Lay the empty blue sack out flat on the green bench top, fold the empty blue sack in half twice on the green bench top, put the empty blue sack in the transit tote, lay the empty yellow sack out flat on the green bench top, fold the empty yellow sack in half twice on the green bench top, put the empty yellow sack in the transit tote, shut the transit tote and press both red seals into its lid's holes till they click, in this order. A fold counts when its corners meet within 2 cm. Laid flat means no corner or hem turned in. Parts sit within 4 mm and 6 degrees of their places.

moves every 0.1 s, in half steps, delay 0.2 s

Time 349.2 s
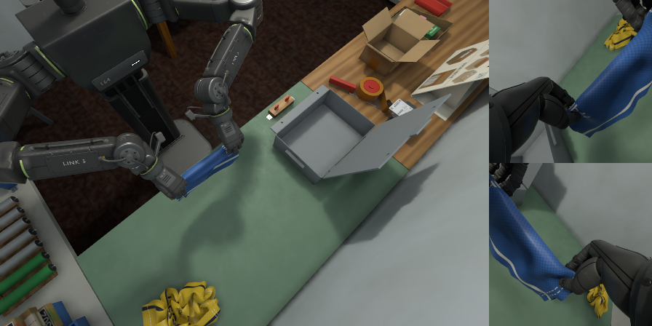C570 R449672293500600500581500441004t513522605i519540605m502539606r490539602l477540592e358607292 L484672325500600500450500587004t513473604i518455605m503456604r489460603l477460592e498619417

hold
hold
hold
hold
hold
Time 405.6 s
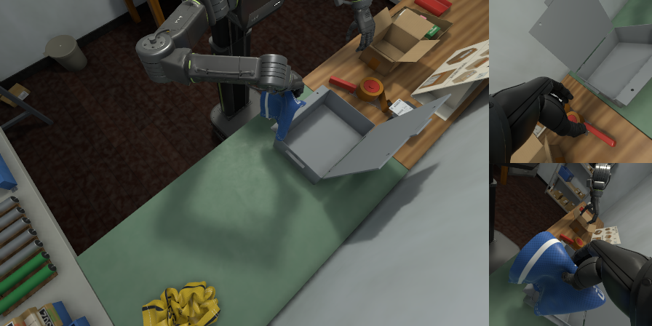C570 R528654365500600500574500567004t515534603i518551605m504549605r489549601l477547591e442617366 L601668432500600500451500587050t513492605i517430605m504429605r489429602l476427591e623614521

hold
hold
hold
hold
hold
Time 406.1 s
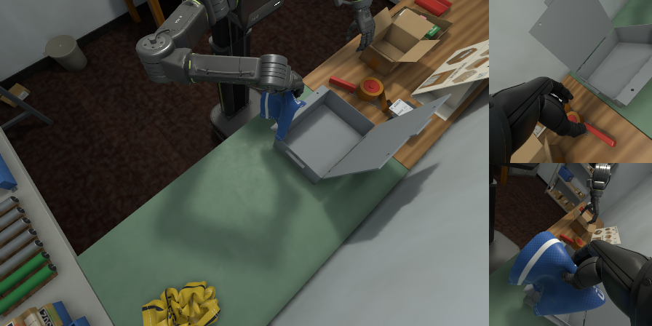C570 R528654365500600500574500567004t515534603i518551605m504549605r489549601l477547591e442617366 L601668432500600500451500587050t513492605i517430605m504429605r489429602l476427591e623614521

hold
hold
hold
hold
hold
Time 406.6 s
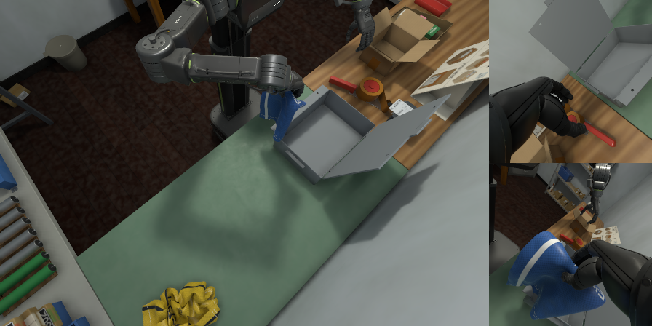C570 R528654365500600500574500567004t515534603i518551605m504549605r489549601l477547591e442617366 L601668432500600500451500587050t513492605i517430605m504429605r489429602l476427591e623614521

hold
hold
hold
hold
hold
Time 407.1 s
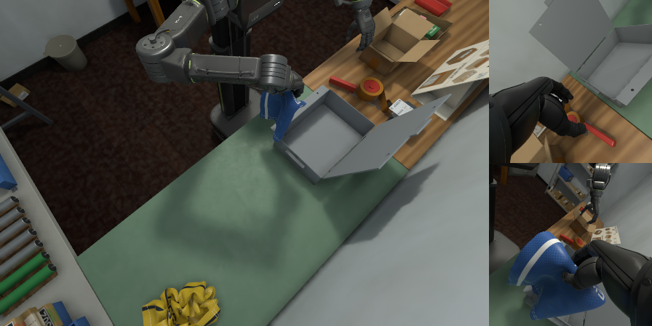C570 R528654365500600500574500567004t515534603i518551605m504549605r489549601l477547591e442617366 L601668432500600500451500587050t513492605i517430605m504429605r489429602l476427591e623614521

hold
hold
hold
hold
hold
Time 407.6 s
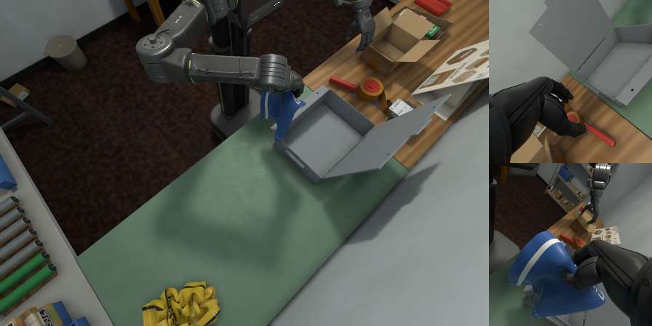C570 R528654365500600500574500567004t515534603i518551605m504549605r489549601l477547591e442617366 L601668432500600500451500587050t513492605i517430605m504429605r489429602l476427591e623614521

hold
hold
hold
hold
B500499500
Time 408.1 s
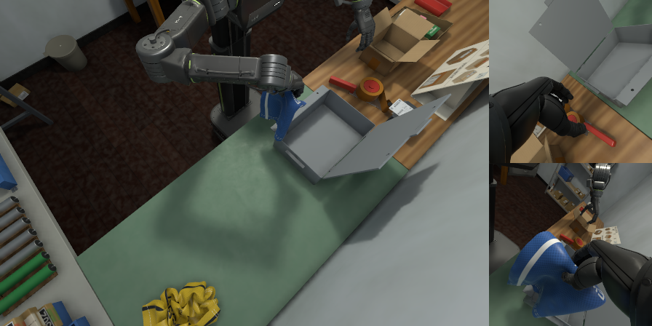C570 R528654365500600500574500567004t515534603i518551605m504549605r489549601l477547591e442617366 L601668432500600500451500587050t513492605i517430605m504429605r489429602l476427591e623614521

B500495500
B500488500
B501480500
B501472500
B501464500
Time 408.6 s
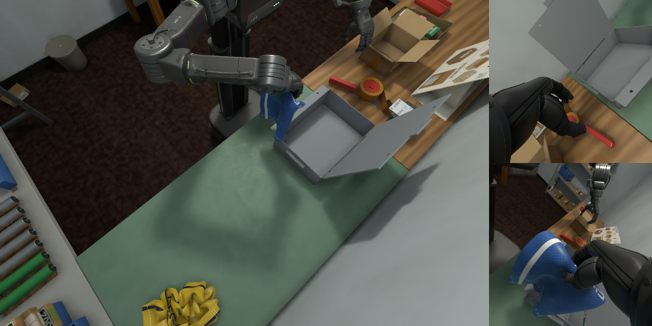C570 R528654364500600500574500567004t515534603i518551605m504549605r489549601l477547591e440617364 L600668431500600500451500587050t513492605i517430605m504429605r489429602l476427591e621614519

B501458500
B501452500
B502447500
B502442500
B502438499
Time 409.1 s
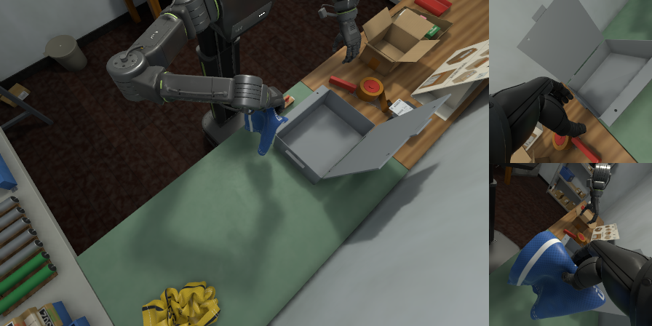C570 R512654349500600500574500567004t515534603i518551605m504549605r489549601l477547591e427617351 L584668416500600500451500587050t513492605i517430605m504429605r489429602l476427591e607614506

B501434499
B502431500
B502430500
B502429500
B502429500
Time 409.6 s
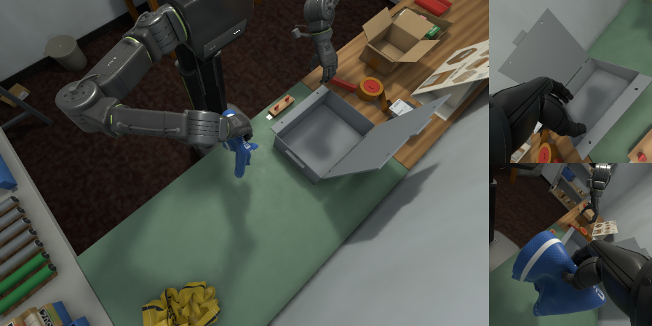C570 R487654326500600500574500567004t515534603i518551605m504549605r489549601l477547591e403617329 L559668393500600500451500587050t513492605i517430605m504429605r489429602l476427591e584614484

B502429500
B502431500
B502434500
B502438500
B502442499
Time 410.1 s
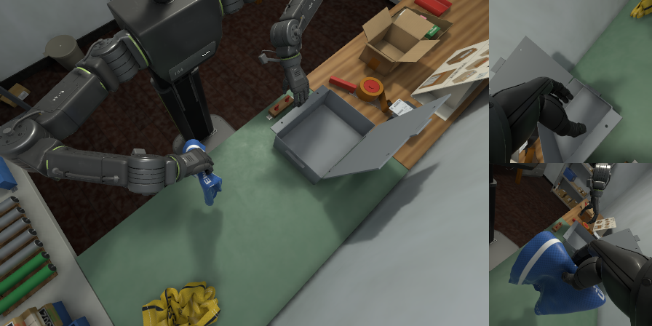C570 R461654301500600500574500567004t515534603i518551605m504549605r489549601l477547591e377617304 L533668368500600500451500587050t513492605i517430605m504429605r489429602l476427591e558614459

B501446500
B501452500
B501458500
B501465499
B501471500
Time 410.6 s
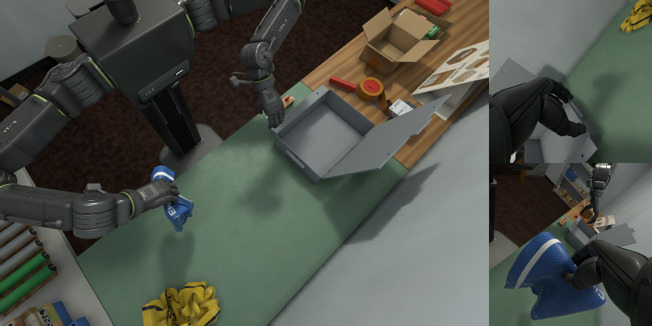C570 R440654282500600500575500567004t515534603i518551605m504549605r489549601l477547591e355617284 L512668349500600501451500587050t513492605i517430605m504429605r489429602l476427591e536614439

B501479500
B501487500
hold
hold
hold
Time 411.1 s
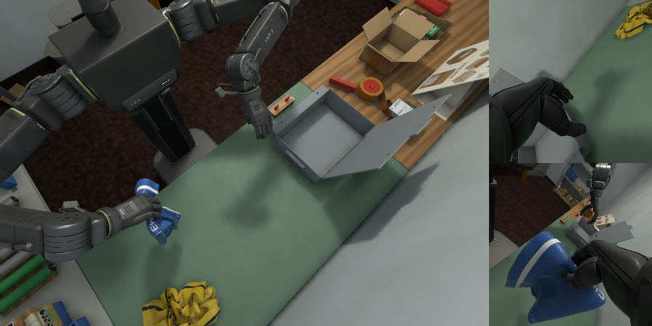C570 R432654273500600500575500567004t515534603i518551605m504549605r489549601l477547591e346617275 L504668341500600501451500587050t513492605i517430605m504429605r489429602l476427591e527614430

hold
hold
hold
hold
hold
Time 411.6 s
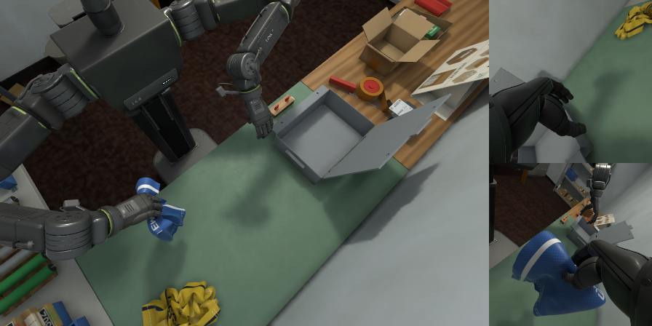C570 R432654274500600500575500567004t515534603i518551605m504549605r489549601l477547591e345617275 L505668341500600500451500587050t513492605i517430605m504429605r489429602l476427591e527614429

hold
hold
hold
hold
hold
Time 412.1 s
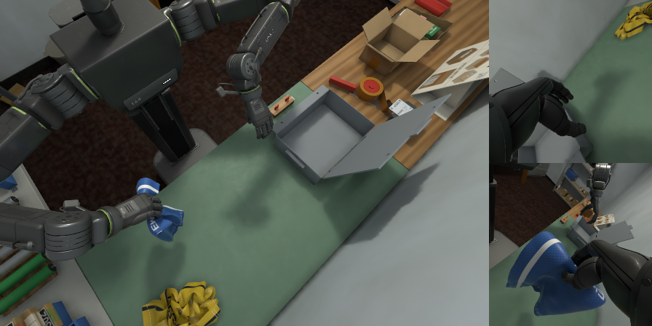C570 R432654274500600500575500567004t515534603i518551605m504549605r489549601l477547591e345617275 L505668341500600500451500587050t513492605i517430605m504429605r489429602l476427591e527614429

hold
hold
hold
hold
hold
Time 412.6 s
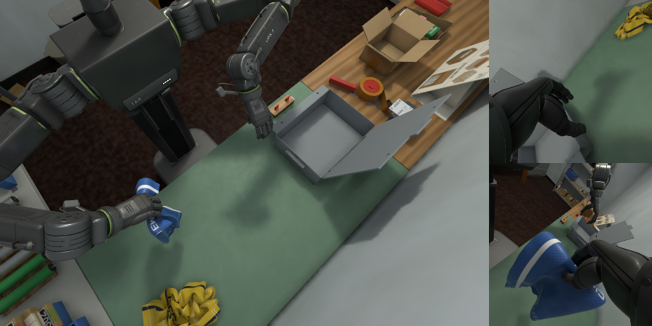C570 R432654274500600500575500567004t515534603i518551605m504549605r489549601l477547591e345617275 L505668341500600500451500587050t513492605i517430605m504429605r489429602l476427591e527614429

hold
hold
hold
hold
hold
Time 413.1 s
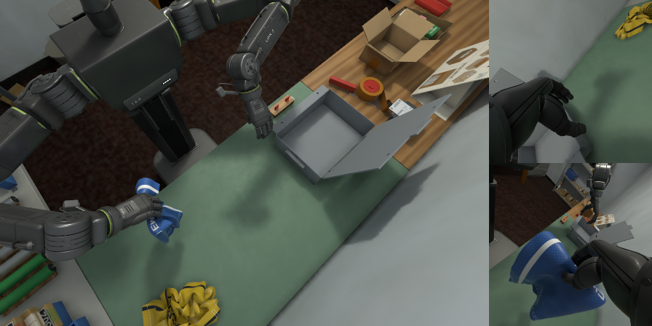C570 R432654274500600500575500567004t515534603i518551605m504549605r489549601l477547591e345617275 L505668341500600500451500587050t513492605i517430605m504429605r489429602l476427591e527614429

hold
hold
hold
hold
hold
